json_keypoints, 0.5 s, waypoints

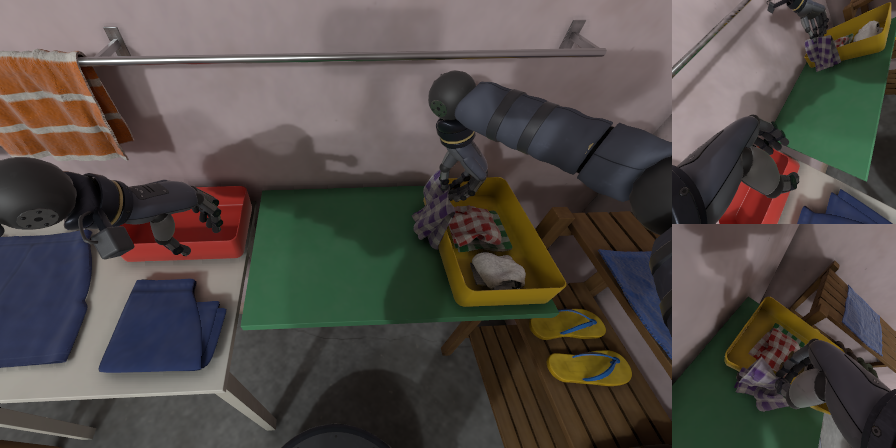R 618 -242 957, 1 24 -97, -3 -97 -24, 0, tips 16 44 122, 21 58 125, 4 58 124, -12 53 122, -27 55 109. L 438 228 1013, 7 -5 -100, -79 60 -8, 43, tips 15 -18 124, 21 -76 125, 4 -76 125, -13 -76 122, -28 -79 109. Base. Head 0 50. Camera 127 0 1418, 64 0 -77, 0 -100 0
{"right": {"points": [615.8, -271.0, 1073.5, 617.9, -232.0, 959.6, 617.3, -251.4, 954.7], "thumb": [16.3, 43.8, 121.7], "index": [21.0, 57.9, 124.7], "middle": [3.9, 57.6, 124.2], "ring": [-12.4, 53.5, 121.7], "little": [-27.3, 55.3, 109.4]}, "left": {"points": [430.4, 234.1, 1132.2, 413.3, 247.2, 1009.9, 463.6, 208.9, 1015.3], "thumb": [14.6, -17.6, 124.2], "index": [21.1, -75.8, 125.3], "middle": [3.9, -76.3, 125.2], "ring": [-12.8, -76.1, 122.0], "little": [-27.6, -78.7, 109.5]}, "base": [0.0, 0.0, 0.000], "head": [0.000, 0.874]}

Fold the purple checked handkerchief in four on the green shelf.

{"right": {"points": [592.3, -190.1, 1091.4, 593.0, -161.9, 974.4, 592.9, -182.0, 971.3], "thumb": [17.1, 51.8, 118.5], "index": [20.5, 49.8, 121.6], "middle": [4.0, 55.2, 123.2], "ring": [-12.4, 53.8, 121.7], "little": [-27.4, 55.7, 109.4]}, "left": {"points": [430.3, 234.3, 1132.2, 413.2, 247.4, 1009.9, 463.6, 209.1, 1015.3], "thumb": [14.7, -18.1, 124.2], "index": [21.1, -75.7, 125.2], "middle": [4.0, -75.9, 125.1], "ring": [-12.8, -76.0, 122.0], "little": [-27.6, -78.6, 109.5]}, "head": [0.002, 0.874]}
